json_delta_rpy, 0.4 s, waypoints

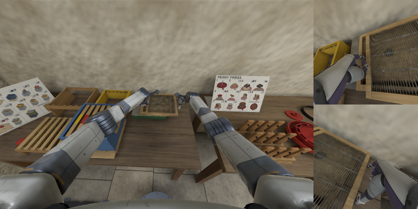R 776 -187 82, 2 24 -97, 100 -6 1, 72, tips 15 -12 123, 15 106 124, 6 43 74, -10 40 66, -22 39 60. L 726 85 92, -14 -13 -98, -91 -38 18, 0, tips 33 -78 94, 28 -110 121, 5 -40 64, -10 -38 59, -22 -37 55. Base. Head 0 46. Camera 132 0 744, 70 0 -72, 0 -100 0

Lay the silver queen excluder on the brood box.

{"right": {"position": {"x": 0.7, "y": 15.5, "z": 2.2}, "rotation": {"roll": 0.6, "pitch": -0.3, "yaw": 0.0}, "thumb": {"thumb_x": 0.0, "thumb_y": 0.7, "thumb_z": 0.3}, "index": {"index_x": 0.7, "index_y": -0.1, "index_z": -0.3}, "middle": {"middle_x": 0.0, "middle_y": 0.1, "middle_z": 0.0}, "ring": {"ring_x": 0.0, "ring_y": 0.0, "ring_z": 0.1}, "little": {"little_x": 0.2, "little_y": 0.0, "little_z": 0.0}}, "left": {"position": {"x": -4.0, "y": -24.8, "z": 2.0}, "rotation": {"roll": -0.8, "pitch": -0.4, "yaw": -1.1}, "thumb": {"thumb_x": 0.0, "thumb_y": 0.1, "thumb_z": 0.0}, "index": {"index_x": -0.1, "index_y": 0.2, "index_z": 0.1}, "middle": {"middle_x": 0.0, "middle_y": 0.0, "middle_z": -0.1}, "ring": {"ring_x": 0.0, "ring_y": -0.1, "ring_z": -0.1}, "little": {"little_x": 0.1, "little_y": 0.1, "little_z": 0.1}}}
